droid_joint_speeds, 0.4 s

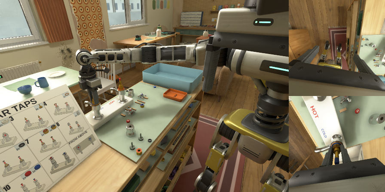R joints 74 65 -62 54 -103 96 157, 461 -572 147, 0 0 -100, -15 99 0, 24. L joints 132 10 -101 78 -49 96 -114, 404 -1 390, 0 0 -100, 0 -100 0, 110. Torso joints 466. Base. Camera 649 60 513, -53 -68 -50, -78 63 -4

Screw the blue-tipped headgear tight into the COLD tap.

[0.00, 0.01, 0.00, 0.01, 0.00, 0.00, 0.01, 0.69, 0.00, 0.00, 0.00, 0.00, 0.00, 0.00, 0.00, 0.00, 0.000, 0.000, 0.000, 0.000]
